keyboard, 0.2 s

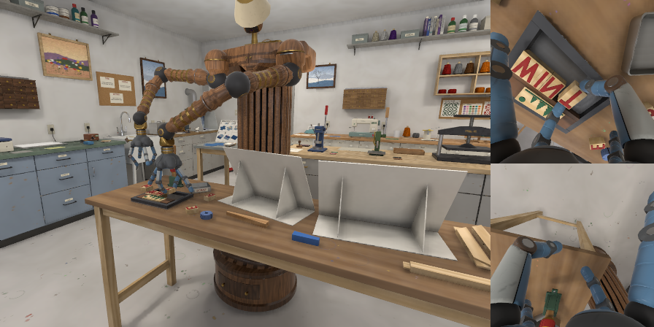R -648 329 1590, 0 100 0, 86 0 52, 58, tips 0 -39 179, 147 0 157, 0 39 179, -146 0 157. L -377 381 1224, 0 100 0, 46 0 89, 46, tips 0 33 179, 136 0 166, 0 -33 179, -136 0 165. Base. Camera 1236, 0 20 98, 100 0 0

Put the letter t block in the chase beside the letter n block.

L> f18 x15
